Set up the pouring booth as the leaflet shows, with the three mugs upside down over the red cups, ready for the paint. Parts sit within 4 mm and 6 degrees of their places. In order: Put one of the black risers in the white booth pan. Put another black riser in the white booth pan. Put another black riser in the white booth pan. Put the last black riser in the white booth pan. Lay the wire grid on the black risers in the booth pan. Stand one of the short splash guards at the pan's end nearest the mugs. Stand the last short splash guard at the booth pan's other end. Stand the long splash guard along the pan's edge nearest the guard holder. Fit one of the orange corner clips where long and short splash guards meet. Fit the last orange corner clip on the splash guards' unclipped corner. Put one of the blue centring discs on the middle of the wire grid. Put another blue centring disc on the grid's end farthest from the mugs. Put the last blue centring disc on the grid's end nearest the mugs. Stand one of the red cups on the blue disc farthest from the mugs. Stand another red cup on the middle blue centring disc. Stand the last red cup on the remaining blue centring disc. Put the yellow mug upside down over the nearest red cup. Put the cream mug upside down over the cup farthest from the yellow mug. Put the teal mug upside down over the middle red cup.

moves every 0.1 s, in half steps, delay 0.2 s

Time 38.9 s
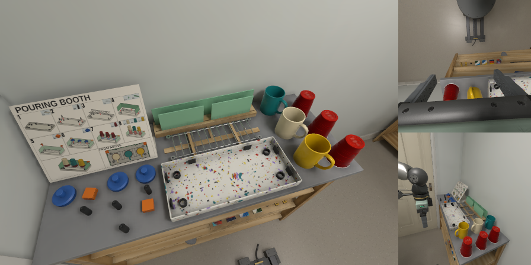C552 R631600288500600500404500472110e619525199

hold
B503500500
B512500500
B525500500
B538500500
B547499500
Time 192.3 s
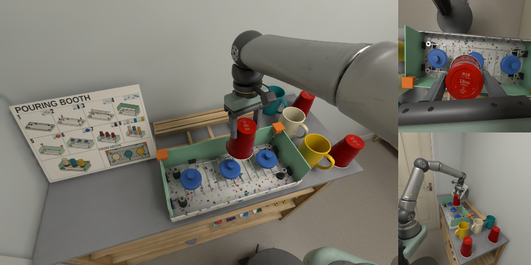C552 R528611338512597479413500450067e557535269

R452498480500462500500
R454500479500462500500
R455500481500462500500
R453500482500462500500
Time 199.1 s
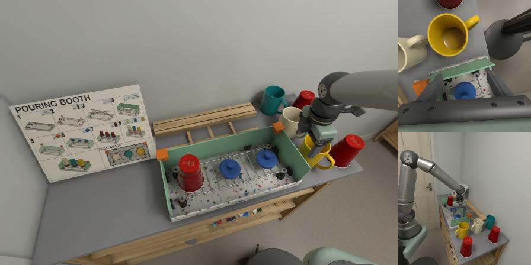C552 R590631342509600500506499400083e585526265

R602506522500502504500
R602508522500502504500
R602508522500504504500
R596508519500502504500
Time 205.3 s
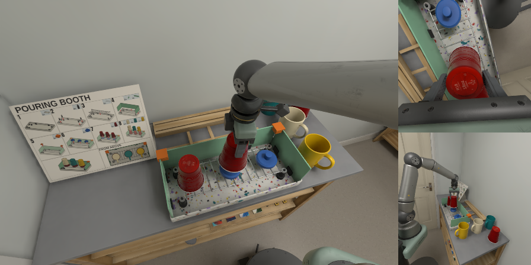C552 R524621332501600500502500400067e571528263

hold
hold
R501506502
R503514501
R502516499
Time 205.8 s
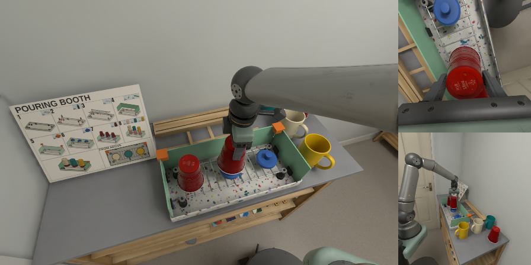C552 R524622332500600500502500400067e571528263

R500516500
R498516501
R500516500
R500514500
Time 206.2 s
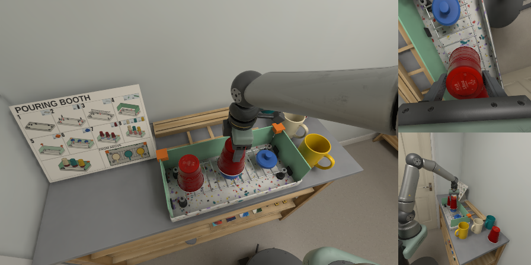C552 R524626332500600500502500400067e570529264

R500514500
R500516500
R500516500
R500520500
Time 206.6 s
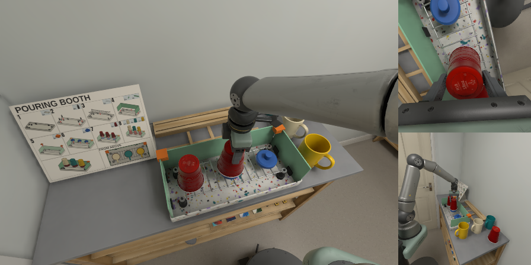C552 R524629332500600500502500400067e569529265

R500524500
R500520500
R500514500
R500508500
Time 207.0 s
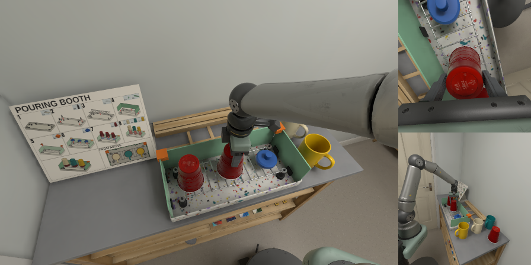C552 R524634332500600500502500400067e567530266

hold
hold
R500500500500500500513
hold
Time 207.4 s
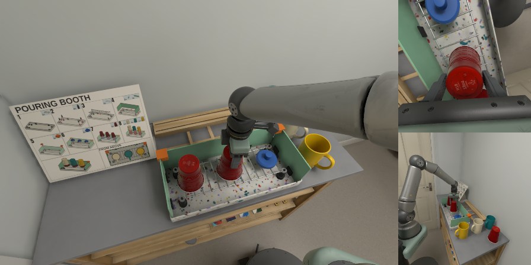C552 R524635332500600500502500400067e567530267

hold
hold
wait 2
R502474499
R504450502
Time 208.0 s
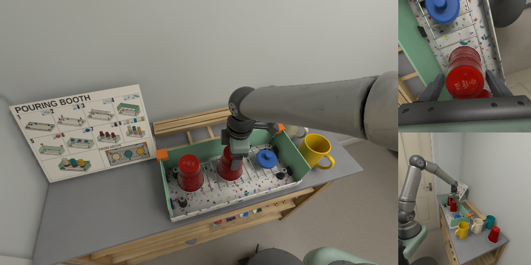C552 R524635332500600500502500400080e567530267

R521442520
R541450540
R562472556
R573494565
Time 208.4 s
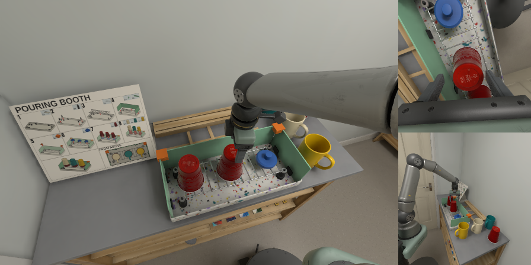C552 R529624336500600500502500400080e571528265

R576506571
R579512571
R579512571
R578512569500500500503
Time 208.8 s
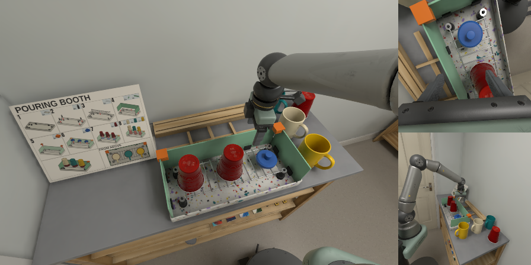C552 R545624351500600500502500400080e572530272

R578512569
R578512569
R576512571
R576512571
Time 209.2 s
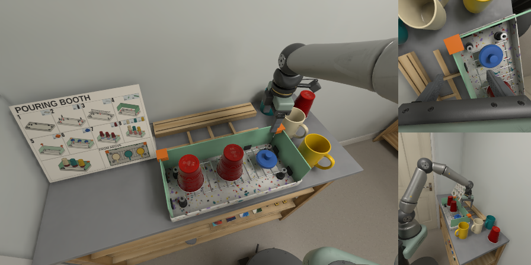C552 R565627368500600499502499400083e573535283

R576512571
R578512569
R578512569
R578514569e521544560
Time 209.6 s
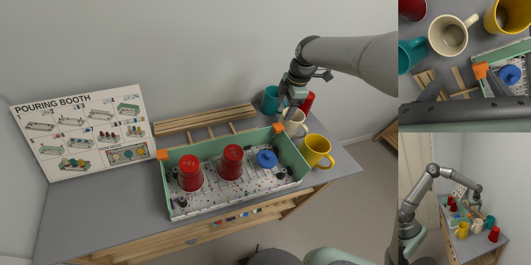C552 R580629382500600499502499400083e577542297

R578514569e524550563
R575512569
R578512569
R578512569
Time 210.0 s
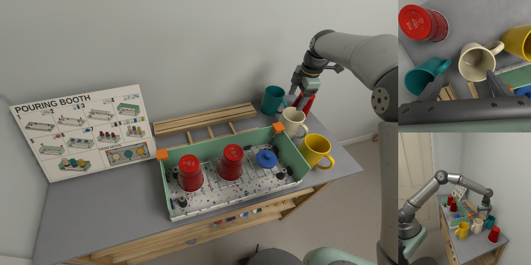C552 R597632397500600499502499400083e583553311

R573512565
R567512560
R553510547
R538506535
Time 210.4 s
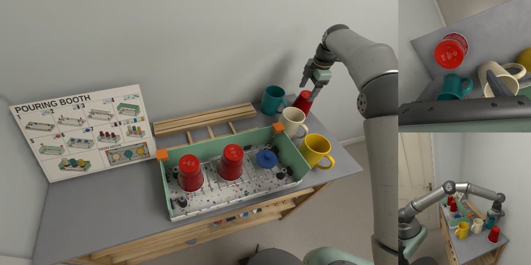C552 R613634412500600499502499400083e594569324

R519502519
hold
hold
hold
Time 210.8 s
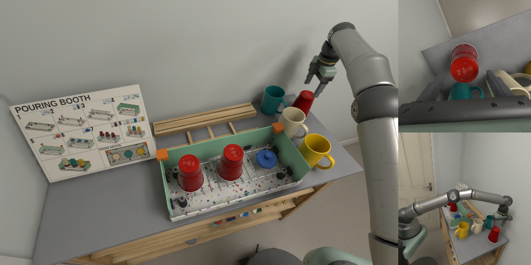C552 R618635417500600499502499400083e599577328

R500524500500498500500
R502548499501496502500
R502554499501496502500
R500544500
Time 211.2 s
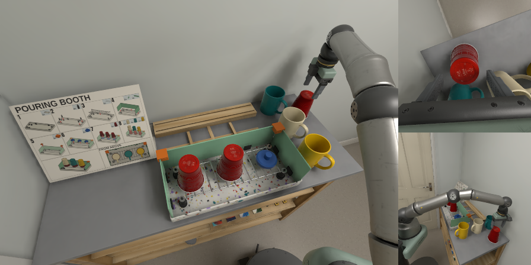C552 R618641416500600500503500400083e598577328

R498534501
R500526500
hold
R500504500
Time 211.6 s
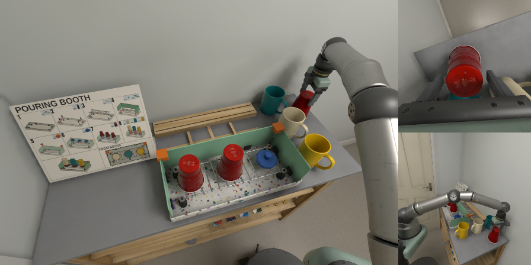C552 R618648416499600500504500400083e598578329

hold
R500500500500500500484
hold
hold
hold
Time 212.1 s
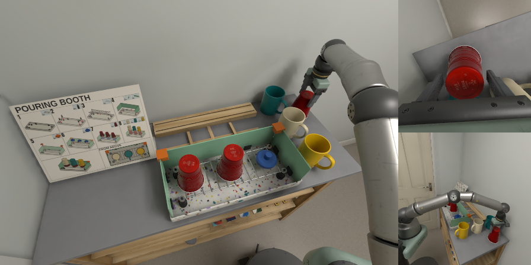C552 R618649416499600500504500400068e598578329

R500500500500500500497
hold
R500500500500500500490
hold
R500500500500500500503
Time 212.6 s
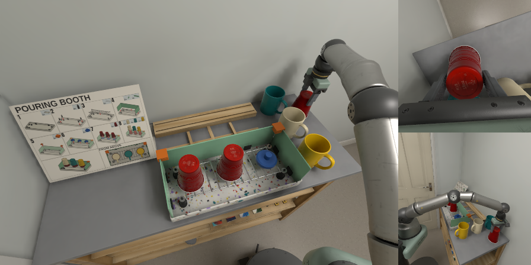C552 R618649416499600500504500400065e598578329

hold
hold
R500498500500500500516
R500496500500500500518
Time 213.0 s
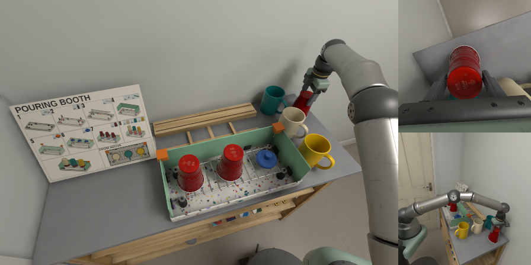C552 R618649416499600500504500400066e598578329

R500490500
R500480500
R500464500
R502450499
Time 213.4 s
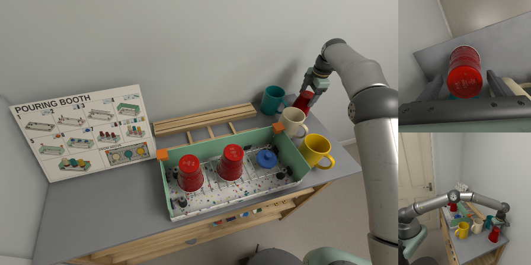C552 R618647416499600500504500400084e598578329

R502448499
R502456499
R500476500499500498500
hold
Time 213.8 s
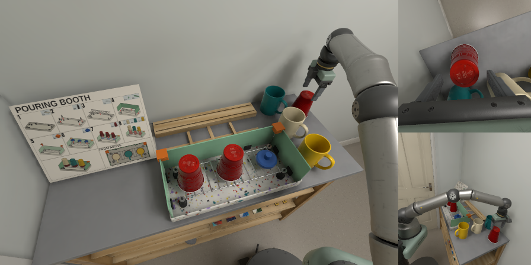C552 R618637416499600500504500400084e599576328

hold
hold
hold
hold
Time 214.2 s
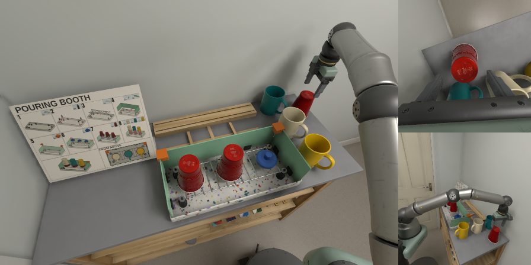C552 R618635416500600500504500400084e599576328

R500522500500504500500
R500544500500508500500
R500552500500506500500
R500546500
R498538501
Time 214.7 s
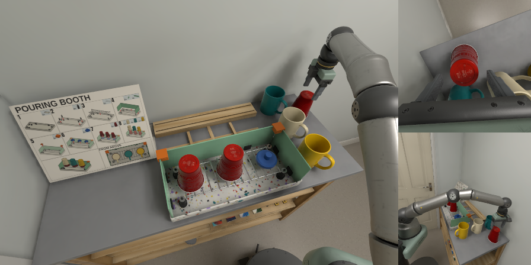C552 R618641416500600500501500400084e598577328

R498528501
R500514500
hold
hold
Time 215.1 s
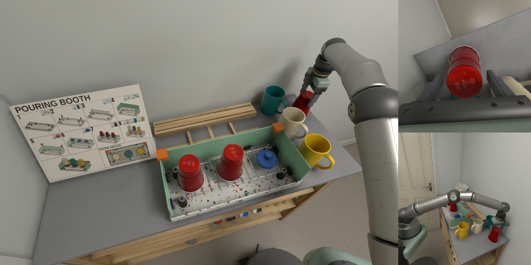C552 R618649416500600500500500400084e598578329

R500500500500500500479
hold
hold
hold
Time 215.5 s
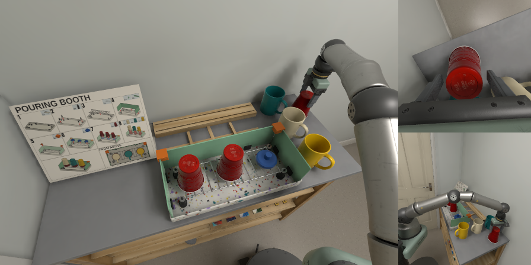C552 R618649416500600500500500400066e598578329

hold
hold
R499472498
R496444498
R493420493
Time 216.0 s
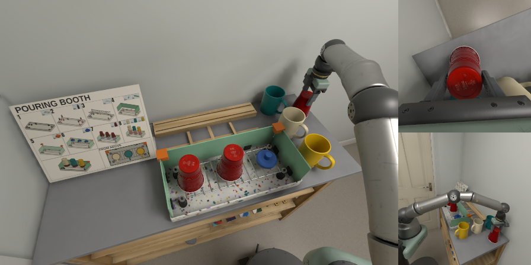C552 R618647416500600500500500400064e598578329

R490410487
R481404477
R474406465
R462416450
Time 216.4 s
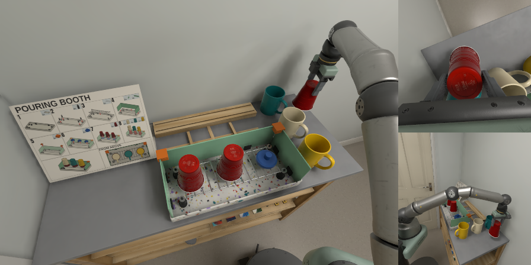C552 R616628413500600500500500400064e597570324

R454428441
R445442433e456422433
R441456426e456426424
R436472419
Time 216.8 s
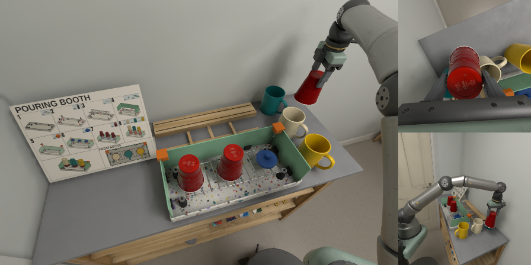C552 R604611399500600500500500400064e590553311

R435484418
R435492418500498500500
R434500419
R434504416
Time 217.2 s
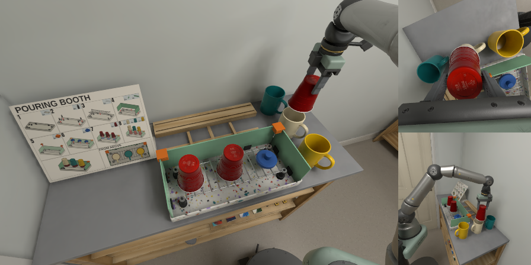C552 R592608383500600501501501400064e583538293

R434506416
R433506417
R434508419
R435512418
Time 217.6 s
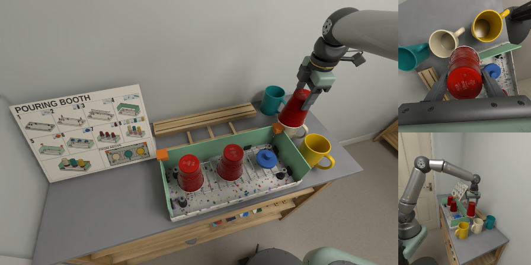C552 R577609364500600501501501400064e582530276

R436518419
R442532428498498501500
R452542440
R470544462
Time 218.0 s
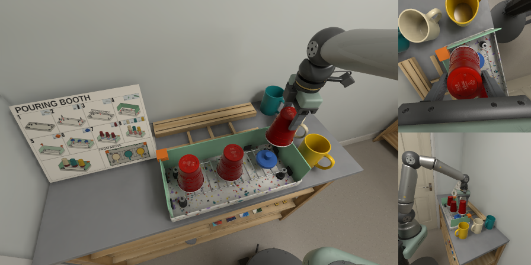C552 R563614347500600501502501400064e584526263

R486542481
R496526493
R499508498
hold
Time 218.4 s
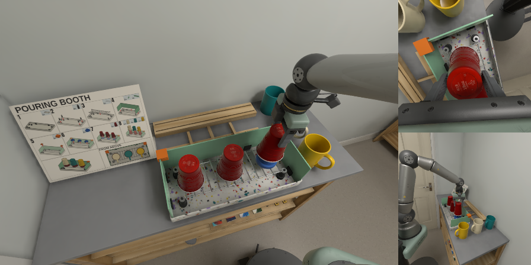C552 R559622342500600500502500400064e583526262

hold
R500506500
R503514501499500498500
R501518502
R500516500
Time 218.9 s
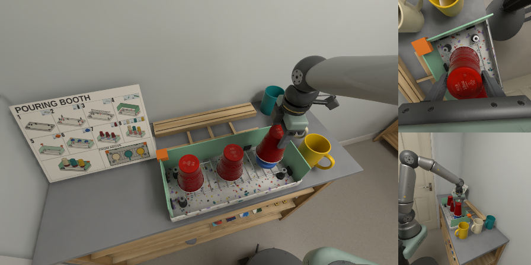C552 R559623341500600500502500400064e583526263

R500514500
R500516500
R500516500
R500516500
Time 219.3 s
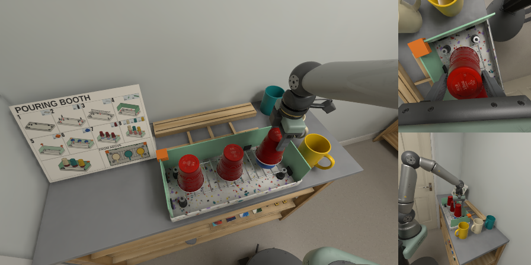C552 R559626342500600500502500400064e582526265

R500516500
R500516500
R500518500
R500522500
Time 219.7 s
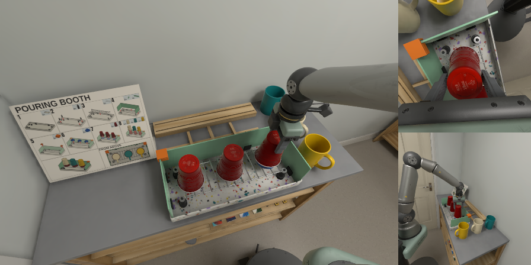C552 R559630342500600500502500400064e581527266

R500522500
R500518500
hold
hold
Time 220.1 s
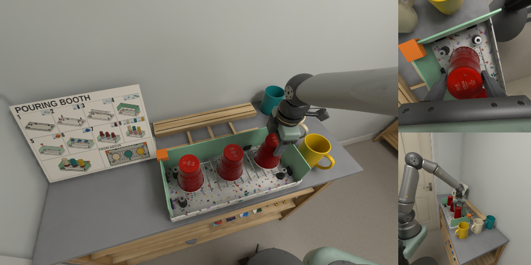C552 R559634342500600500502500400064e579528268

hold
hold
R500502500500500500515
hold
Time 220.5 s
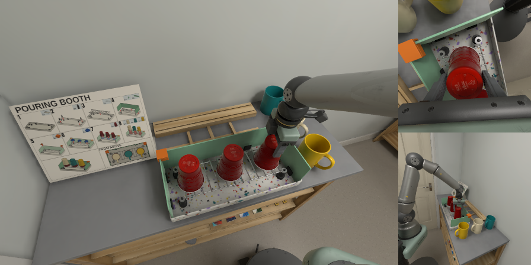C552 R559635342500600500502500400065e579528268

hold
hold
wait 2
R500480500
R500460500500500500515
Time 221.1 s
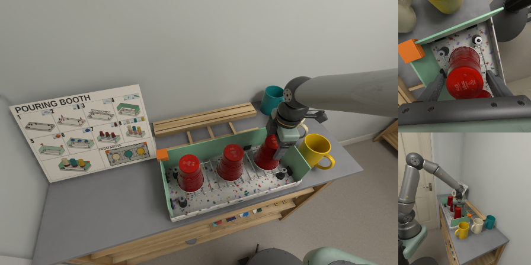C552 R559635342500600500502500400080e579528268

R500446500
R500444500500500500512
R500450500
R502464499
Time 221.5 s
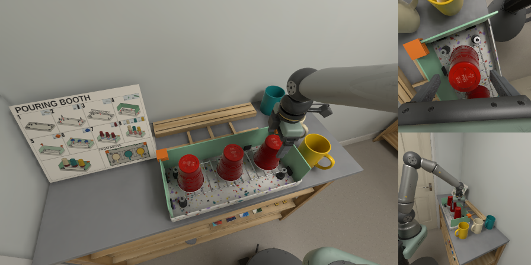C552 R559626342500600500502500400107e582526264

R500482500
hold
R500500500
hold
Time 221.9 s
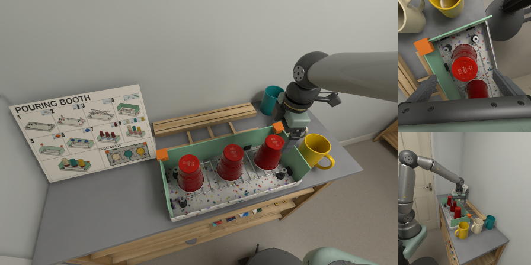C552 R559620342500600500502500400107e583526262

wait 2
B498503500
B492511500
B483523500
B475534500
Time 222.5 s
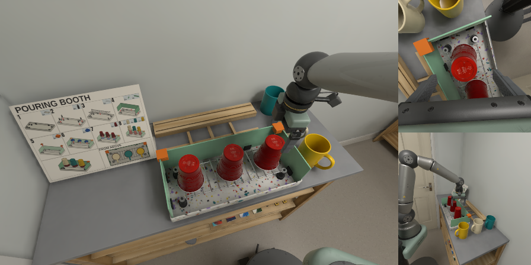C552 R560620340500600500502500400107e584526260

B470542500
B467546499
B465547499
B467545500
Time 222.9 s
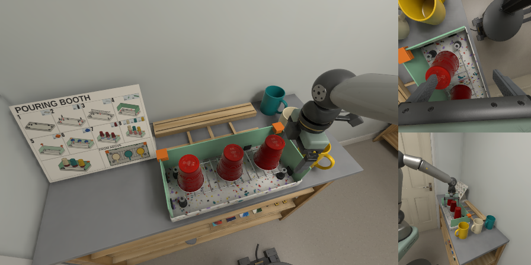C552 R566620319500600500502500400107e590526239

B472540500
B478531500
B485520500
B494508500
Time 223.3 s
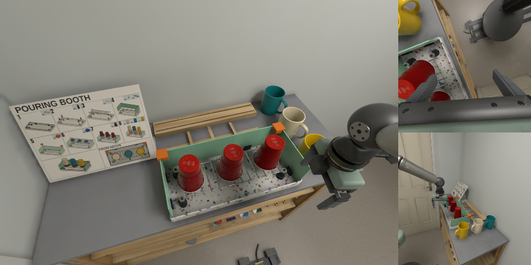C552 R572619298500600500502500400107e596526218

hold
hold
hold
hold
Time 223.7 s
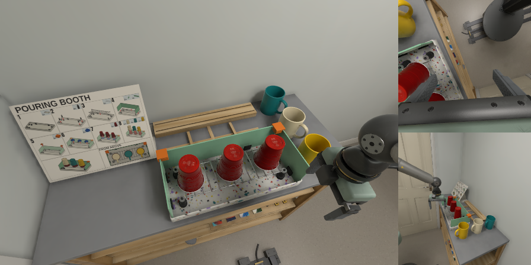C552 R572620296500600500502500400107e597526216

hold
R501500502
R507502507503498498500
R520508521507494496500
R534514536513490494500
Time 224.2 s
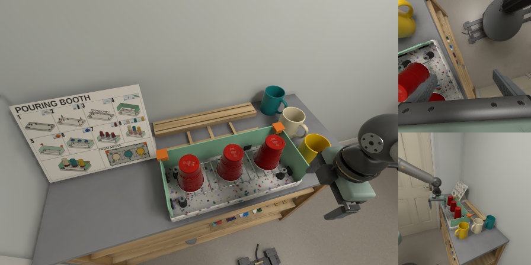C552 R573620296501600500502500400107e597526216

R548518551520484490500
R559518562524478485500
R572518571529472482500e510502517
R581518579531466478500e516504518
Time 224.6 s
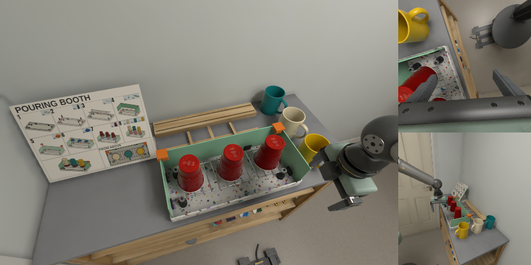C552 R581623305506599512512511401107e596526218

R586516583532460476500e514506522
R586514583533454473500e515506524
R585508581532448468500e517504525
R577508572531442467500e520506525
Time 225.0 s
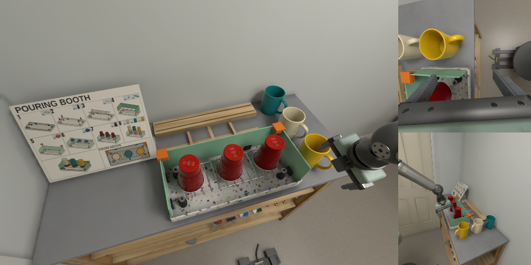C552 R599627322515592537541528413107e600527224

R565508563529438468500e522506524
R555508551528436469500e526508524
R540508539526434470500
R526510524523434472500
